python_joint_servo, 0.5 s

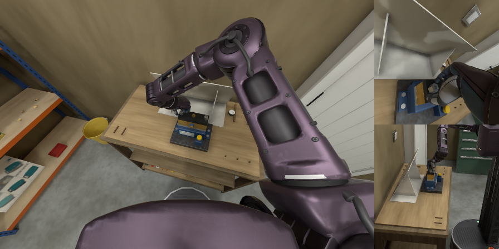R joints 106 -6 -129 90 87 -81 149, 488 26 192, 1 0 -100, 56 -83 1, 19, tips 12 18 105, 13 61 105, 5 37 62, -9 34 55, -18 32 50. Torso joints 786. Base. Head 0 57. Camera 121 -1 654, 54 0 -84, 0 -100 0
arm.servo_j([1.858, -0.113, -2.254, 1.564, 1.521, -1.421, 2.595])
arm.gripper.move(0.019)
arm.move_thumb(0.012, 0.018, 0.105)
arm.move_index(0.013, 0.061, 0.105)
arm.move_middle(0.005, 0.037, 0.062)
arm.move_ring(-0.009, 0.034, 0.055)
arm.move_little(-0.018, 0.032, 0.050)
torso.move(0.786)
base.move(0.000, 0.000, 0.000)
head.move(0.001, 0.997)

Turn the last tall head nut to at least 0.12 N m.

arm.servo_j([1.840, 0.184, -2.208, 1.920, 0.923, -1.127, 2.043])
arm.move_thumb(0.012, 0.017, 0.104)
arm.move_index(0.013, 0.062, 0.105)
arm.move_little(-0.017, 0.033, 0.049)
head.move(-0.001, 0.997)
